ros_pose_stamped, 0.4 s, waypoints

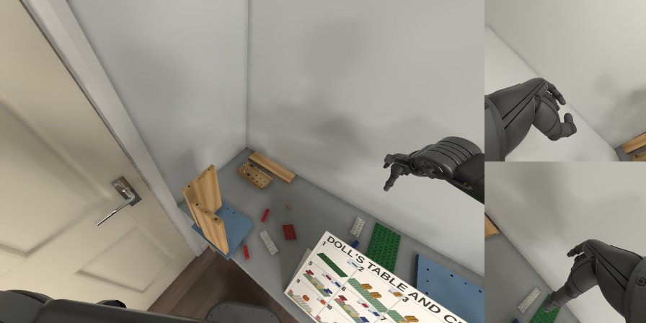R 528 -401 1094, 0 0 -100, 93 -36 0, 60, tips 13 -10 103, 13 89 104, 5 36 63, -8 34 56, -17 32 51. L 461 181 1619, 43 -25 -87, -75 43 -50, 10, tips 14 -24 90, 14 -56 92, 6 -36 63, -8 -33 56, -18 -33 50. Base. Camera 134 9 1530, 68 8 -73, 12 -99 0
right_pose: {position: {x: 0.5278, y: -0.4007, z: 1.0938}, orientation: {x: -0.824, y: -0.566, z: 0.001, w: 0.002}}
right_gripper: {position: 0.0604}
right_thumb: {thumb_x: 0.0128, thumb_y: -0.0103, thumb_z: 0.1033}
right_index: {index_x: 0.0127, index_y: 0.0890, index_z: 0.1036}
right_middle: {middle_x: 0.0053, middle_y: 0.0364, middle_z: 0.0627}
right_ring: {ring_x: -0.0083, ring_y: 0.0338, ring_z: 0.0556}
right_little: {little_x: -0.0173, little_y: 0.0318, little_z: 0.0513}
left_pose: {position: {x: 0.4613, y: 0.1809, z: 1.6189}, orientation: {x: -0.483, y: 0.836, z: -0.225, w: 0.129}}
left_gripper: {position: 0.0099}
left_thumb: {thumb_x: 0.0142, thumb_y: -0.0237, thumb_z: 0.0902}
left_index: {index_x: 0.0143, index_y: -0.0560, index_z: 0.0918}
left_middle: {middle_x: 0.0055, middle_y: -0.0364, middle_z: 0.0626}
left_ring: {ring_x: -0.0083, ring_y: -0.0334, ring_z: 0.0556}
left_little: {little_x: -0.0179, little_y: -0.0330, little_z: 0.0502}
base: {forward: 0.0000, left: 0.0000, turn_left: 0.000}

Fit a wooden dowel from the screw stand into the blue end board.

right_pose: {position: {x: 0.5272, y: -0.4004, z: 1.0942}, orientation: {x: -0.824, y: -0.566, z: 0.001, w: 0.002}}
right_gripper: {position: 0.0606}
right_thumb: {thumb_x: 0.0128, thumb_y: -0.0106, thumb_z: 0.1037}
right_index: {index_x: 0.0130, index_y: 0.0891, index_z: 0.1044}
right_middle: {middle_x: 0.0052, middle_y: 0.0362, middle_z: 0.0634}
right_ring: {ring_x: -0.0087, ring_y: 0.0340, ring_z: 0.0558}
right_little: {little_x: -0.0170, little_y: 0.0318, little_z: 0.0511}
left_pose: {position: {x: 0.4607, y: 0.1813, z: 1.6192}, orientation: {x: -0.483, y: 0.836, z: -0.224, w: 0.129}}
left_gripper: {position: 0.0094}
left_thumb: {thumb_x: 0.0143, thumb_y: -0.0236, thumb_z: 0.0902}
left_index: {index_x: 0.0140, index_y: -0.0559, index_z: 0.0918}
left_middle: {middle_x: 0.0055, middle_y: -0.0364, middle_z: 0.0628}
left_ring: {ring_x: -0.0084, ring_y: -0.0333, ring_z: 0.0556}
left_little: {little_x: -0.0175, little_y: -0.0331, little_z: 0.0496}
base: {forward: 0.0024, left: -0.0089, turn_left: 0.242}
